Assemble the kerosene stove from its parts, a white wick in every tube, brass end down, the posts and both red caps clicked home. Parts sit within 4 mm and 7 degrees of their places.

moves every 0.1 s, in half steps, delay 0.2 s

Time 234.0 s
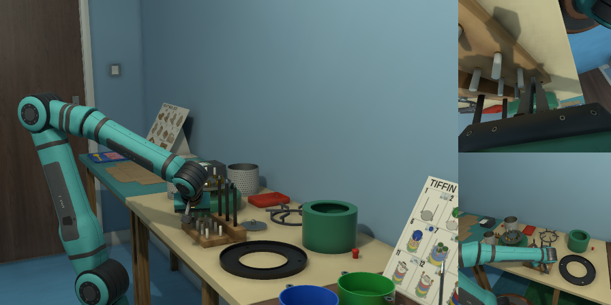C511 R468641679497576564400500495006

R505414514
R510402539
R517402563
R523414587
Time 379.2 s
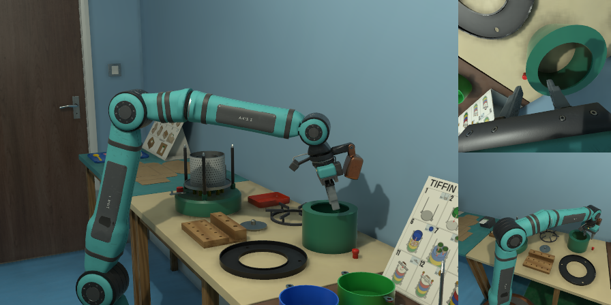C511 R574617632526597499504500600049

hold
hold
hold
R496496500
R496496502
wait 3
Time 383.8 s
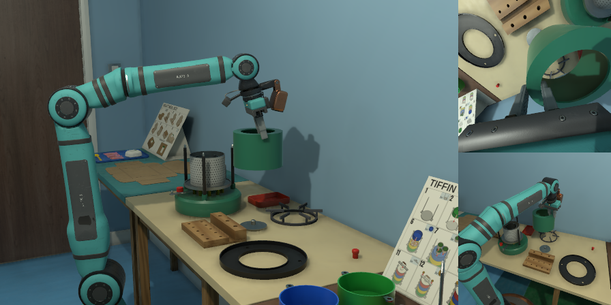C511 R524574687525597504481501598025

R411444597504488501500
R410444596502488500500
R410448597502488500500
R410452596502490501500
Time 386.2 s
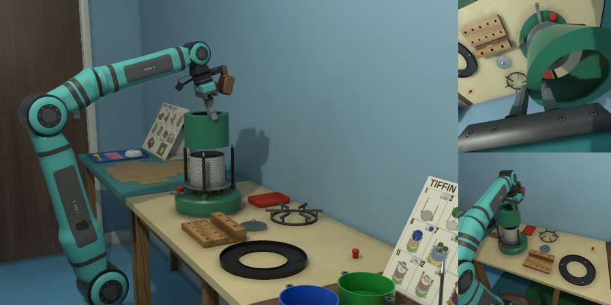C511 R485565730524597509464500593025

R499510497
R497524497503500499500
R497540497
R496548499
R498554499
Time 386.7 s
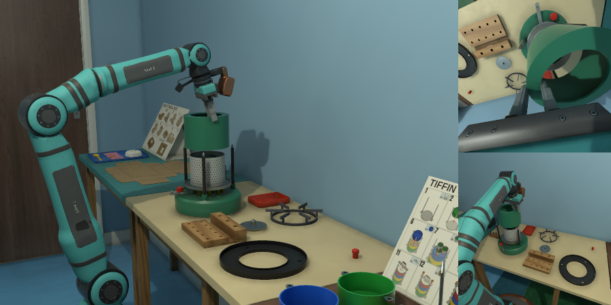C511 R485567730524597509464500593025

R498556499
R498556499
R496556499
R496556499
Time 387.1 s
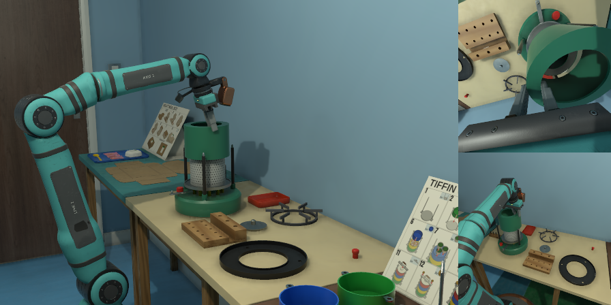C511 R485576730524597510464500593025

R498556499
R498556499
R498556499
R499552497
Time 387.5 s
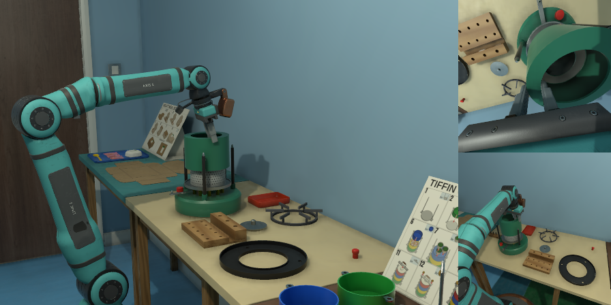C511 R485586730525596510464500593025

R499548497
R498538499
R496526499
R496518499
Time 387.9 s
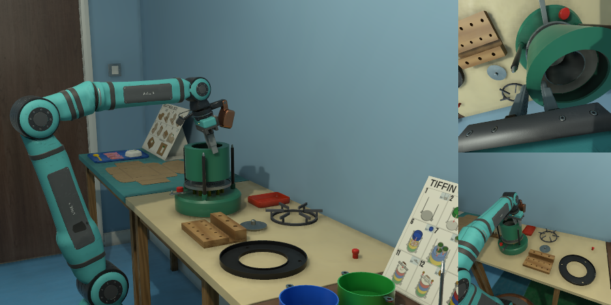C511 R485596730524597510464500593025

R498514499
R498508499
hold
hold
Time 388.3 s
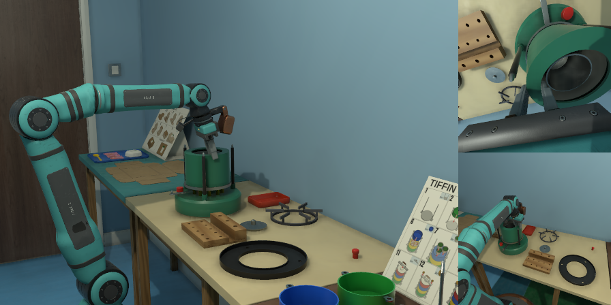C511 R485601730524596510464500593025

hold
R498498499500500500510
R498498499500500500508
hold
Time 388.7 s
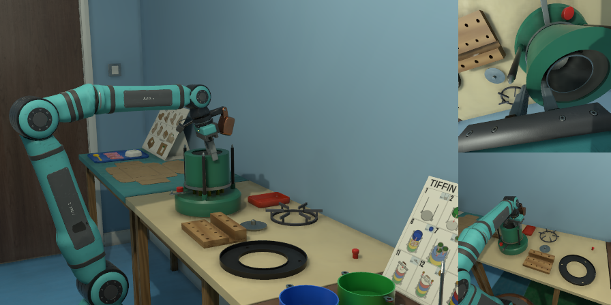C511 R485601730524597510464500593035

hold
R499490497
R499476497
R505456493
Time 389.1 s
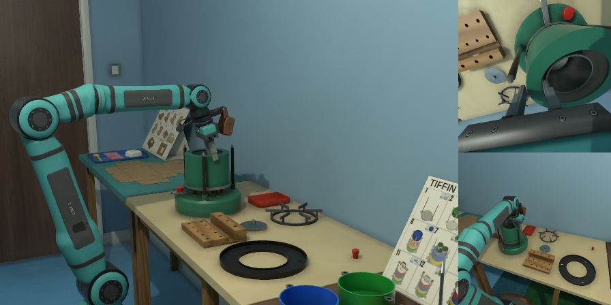C511 R484601730524597510464500593033

R512440485501500498500
R530440467501500496500
R555456442503500493500
R576482420504500491500
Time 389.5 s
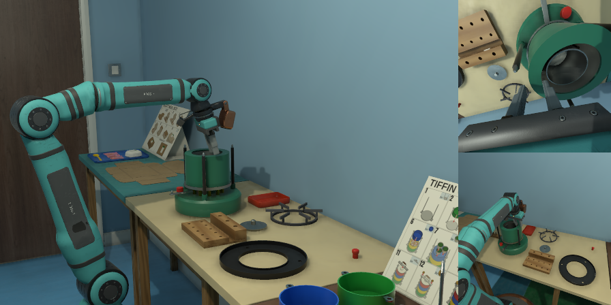C511 R486594729525596510464500593033

R587504407504500491500
R591522402502500488505
R592530401502500488500
R592534401502500488500
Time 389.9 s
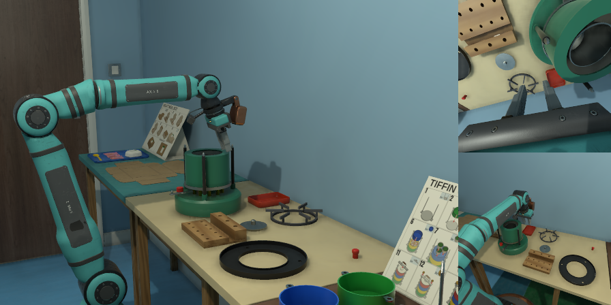C511 R498591716529595512464499593033

R592536401502500488500
R592538401502500488500
R591538400503500488500
R591538400503502488500
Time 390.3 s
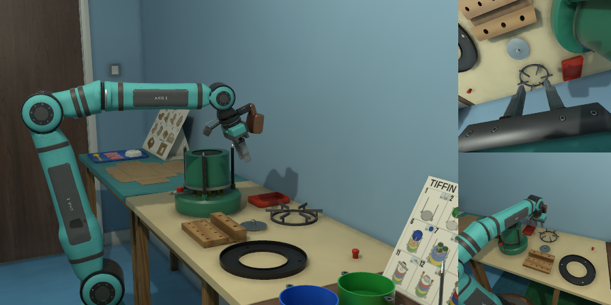C511 R514597700535593514464499593038

R591538400503502488500
R592538403503502488500
R591538402502500488500
R591538402504500489500
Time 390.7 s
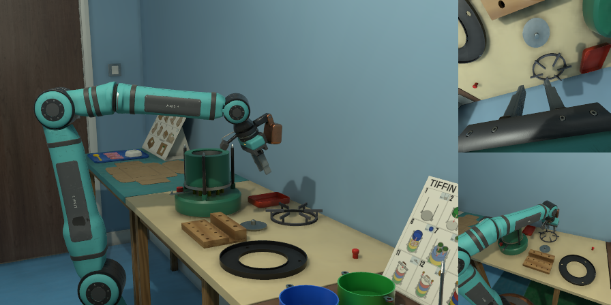C511 R530604683540590516464499593038

R591538402504500489500
R592538403502500488500
R591538404502500488500
R589536404502500488500
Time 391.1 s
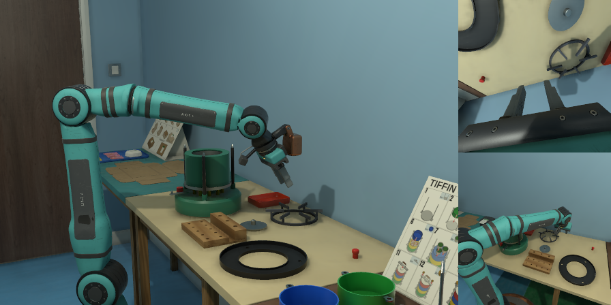C511 R545610667546587519464499593038

R589536404503502488500
R589536404503502488500
R589536404504500489500
R588538405504500489500
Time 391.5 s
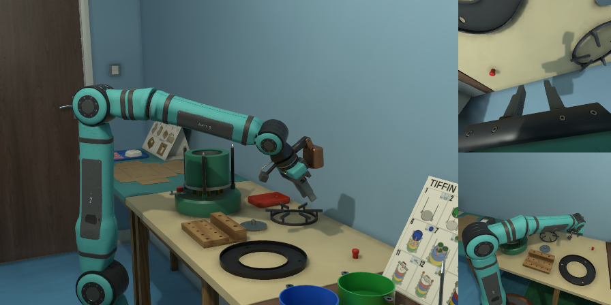C511 R563618649552583520464500593038

R588540406504500489500
R584548411503502488500
R578554417503502488500
R564560430502500490500
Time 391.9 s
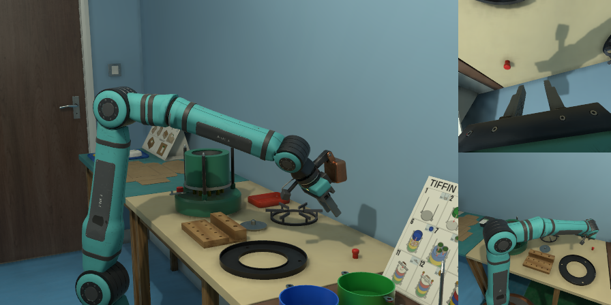C511 R579625633557579523464499593038

R548562448
R528556466501500496500
R515544482
R505526493
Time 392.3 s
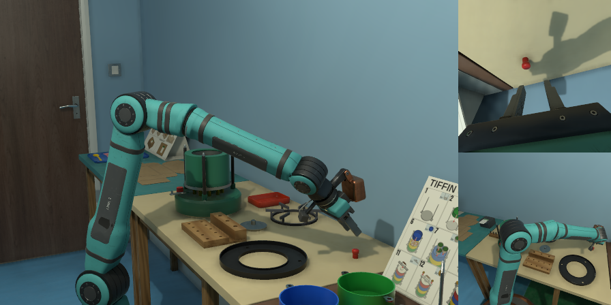C511 R588635623560577524464500593038

R499514497
hold
hold
hold
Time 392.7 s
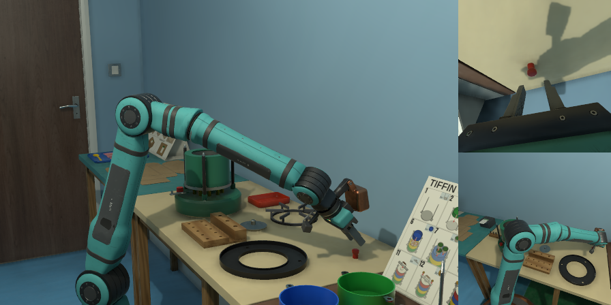C511 R589640622560576524464499593038

hold
hold
R497496501
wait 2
R497506501
R497518501
R497534501
R497540501
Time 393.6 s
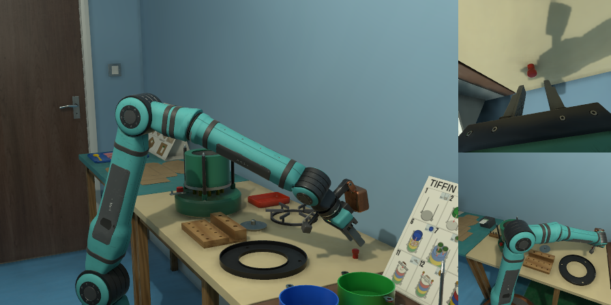C511 R589641622560576524464500593038

R497536501
R497526501
R498514499
hold
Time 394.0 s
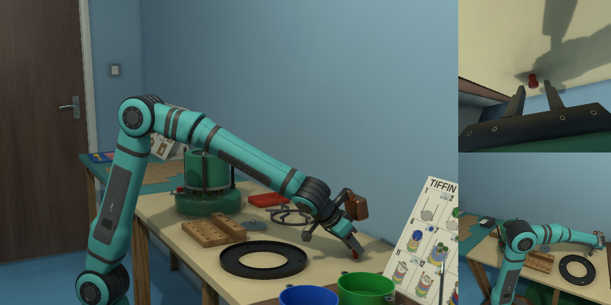C511 R589647622560576524464500593038

hold
hold
R497496501498500499462
hold
hold
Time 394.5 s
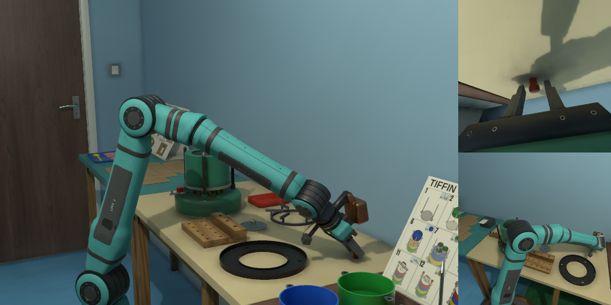C511 R589649622560576524464500593038

hold
R498490499
R496474499
R485452505
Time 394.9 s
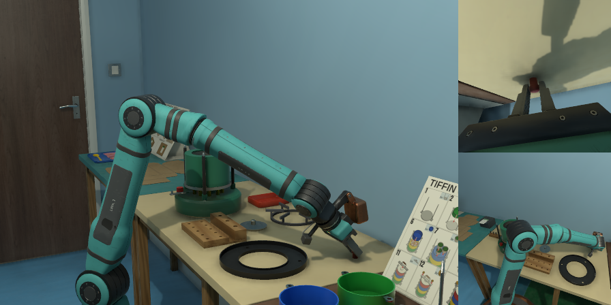C511 R589649622560576523464500593019

R464428516
R436420531
R410424544
R391440554
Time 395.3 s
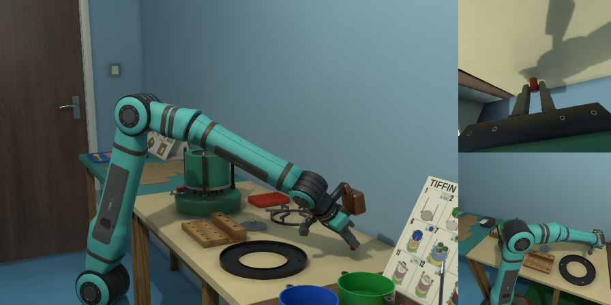C511 R586641623560576523464500593019

R381456559
R376466561
R376472561502500501500
R375474563
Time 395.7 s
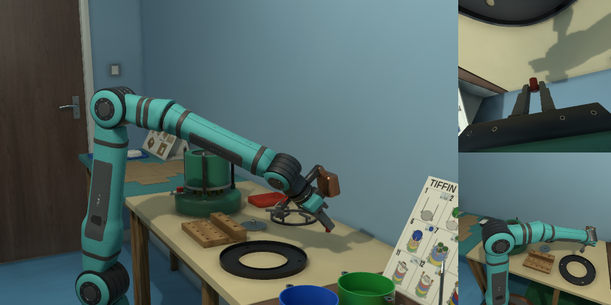C511 R568631632561576523464501593019

R377474564
R378474567
R379474569
R380474572
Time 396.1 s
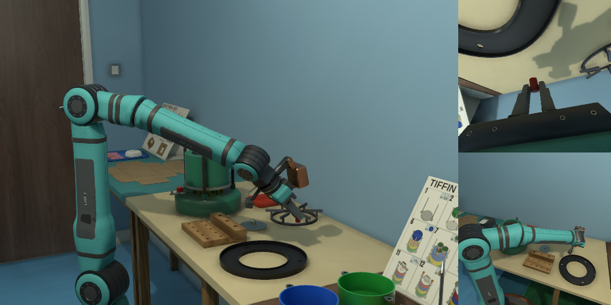C511 R548627643561576523464500593019

R381474575
R383474575
R383476577
R384476578
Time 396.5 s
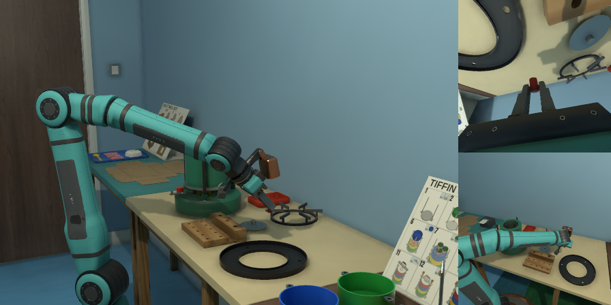C511 R528623656561576523464500593019

R388474581
R389474584
R390474586
R392474587
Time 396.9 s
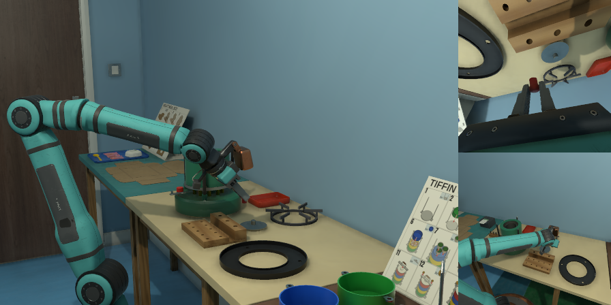C511 R509619669561576523464500593019

R396476589
R403476587
R411478582
R421478577
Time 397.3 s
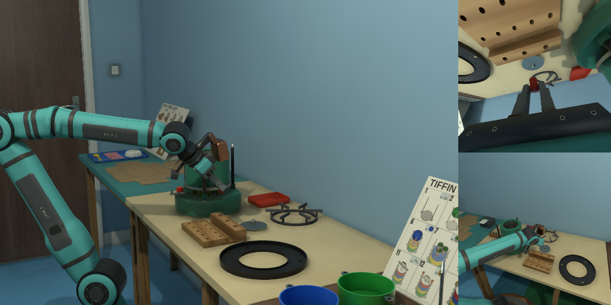C511 R488615686561576523465501594019

R430480572
R438482566
R444484564
R447486561
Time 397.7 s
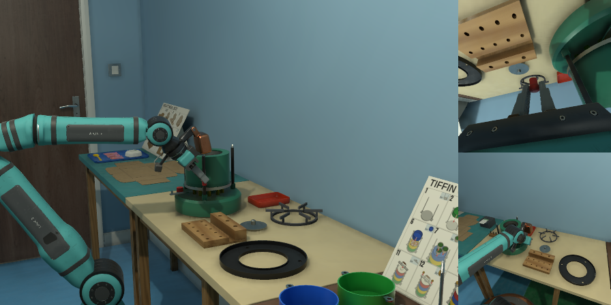C511 R477612697561576523465500594019

R449488562
R449490560
R449492560
R451496561
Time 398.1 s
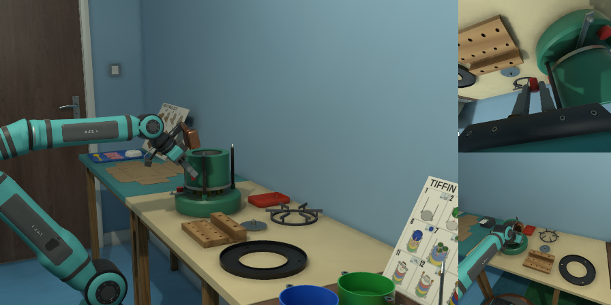C511 R467610707561576523465500594019

R451502561
R451504561
R449512562
R448526564
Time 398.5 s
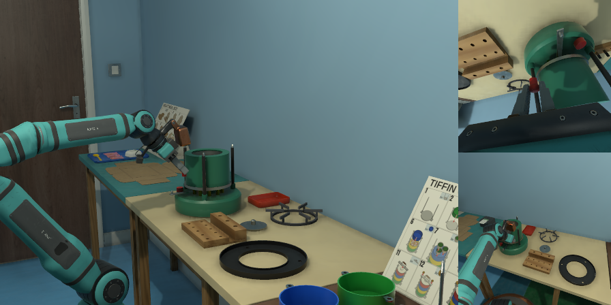C511 R458610718561576523465500594019

R447540566
R455554556
R465562542
R479558526
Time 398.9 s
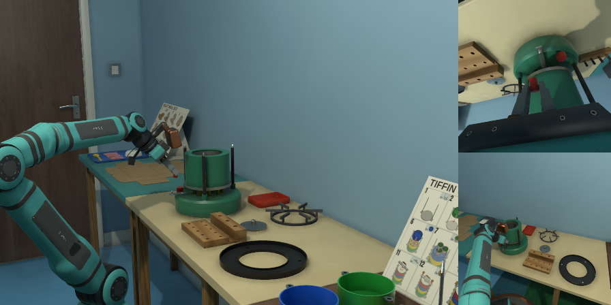C511 R450614727561576523465500594019

R488548515
R495528507
R497514501
hold
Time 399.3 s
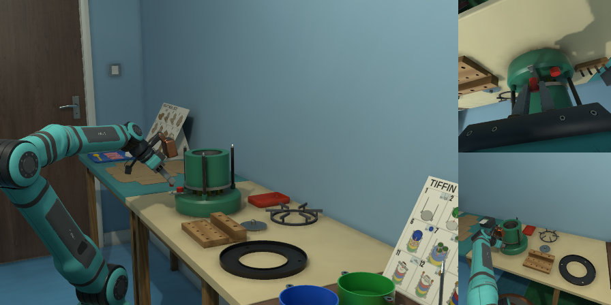C511 R447623731561576523464500593019

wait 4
R501502503
hold
hold
hold
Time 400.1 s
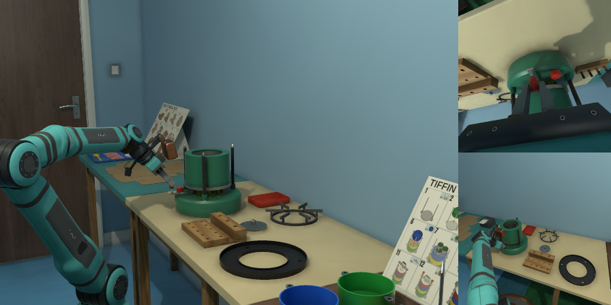C511 R447624731560576523464500593019

hold
R500502500
R501506498
R501510498
R500512500
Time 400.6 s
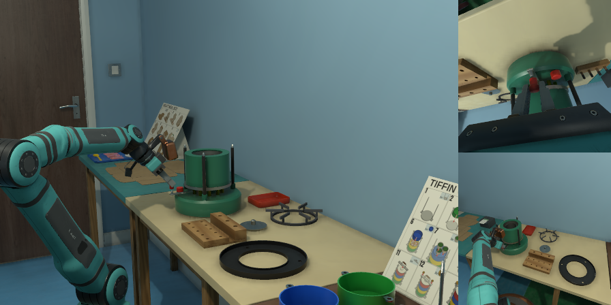C511 R447625732560576523464500593019

R499512502
R499514502
R500512500
R500514500
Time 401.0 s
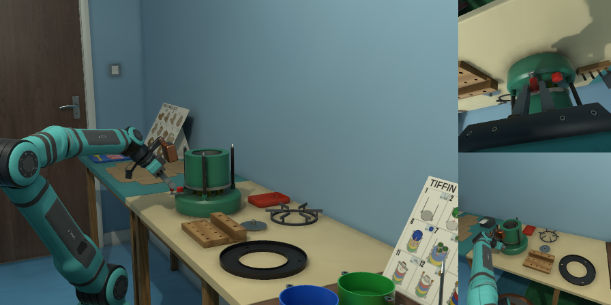C511 R447627731561576523464500593019

R500512500
R499512502
R499512502
R499516502
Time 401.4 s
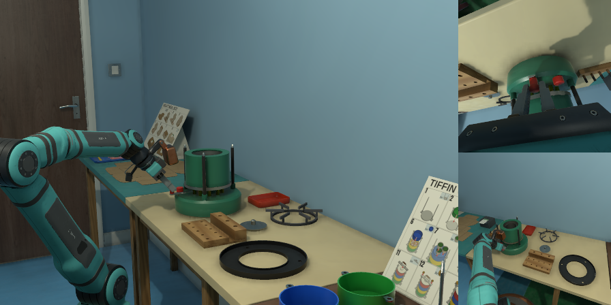C511 R447629731561576523464500593019

R499520502
R499524502
R499498502500500500500
hold
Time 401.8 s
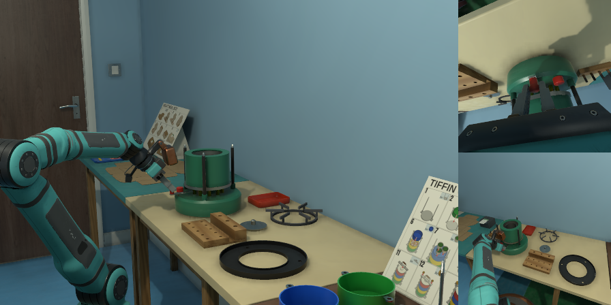C511 R447629731562575524464500593019

hold
hold
hold
hold
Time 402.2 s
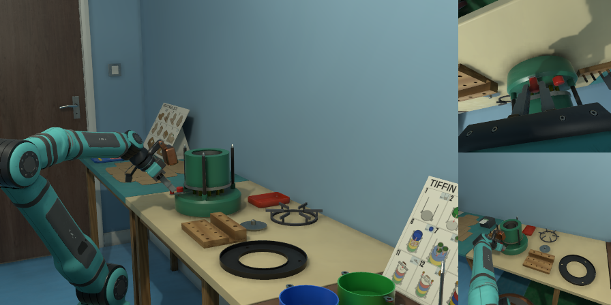C511 R447629731561575524464500593019

R499496502
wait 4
R499500502500500500500
hold
hold
hold
R499500502500500500500
hold
hold
hold
R499500502500500500517
hold
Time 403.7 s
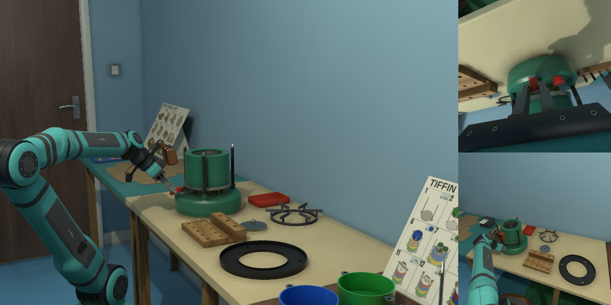C511 R447629731561576524465499594019

hold
R500498500
R500494500
R500480500499500497500
R500460500
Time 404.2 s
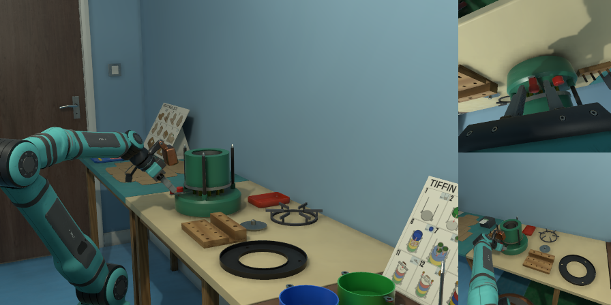C511 R447629731561576524465499594036

R503428497
R509406488499500502500
R521404472
R534416455499500504500
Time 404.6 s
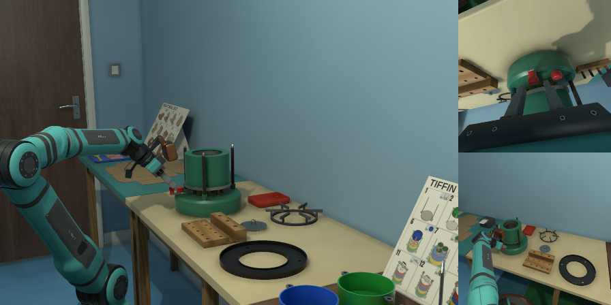C511 R447624731562575524465500593036

R543446444499500504500
R545474440499500504500
R545494440497500503500
R547504441497500503497
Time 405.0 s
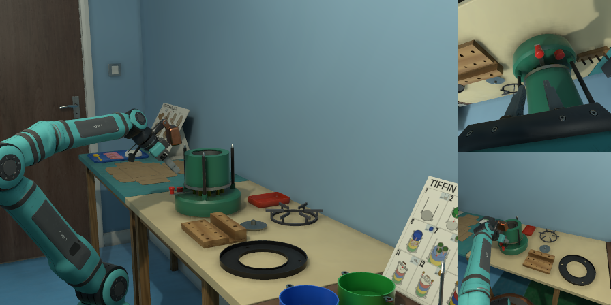C511 R452610725560577523464499593036

R548512443497500503500
R550518444499502504500
R550520444499502504500
R556522445499502504500
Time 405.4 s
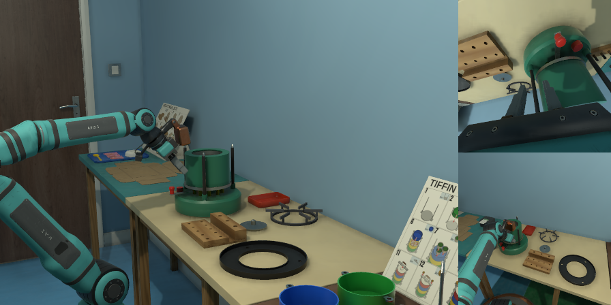C511 R461610714557579523464499593033

R563524447497500503500
R570526448496500505500
R583532446495500507500
R599534444497502507500
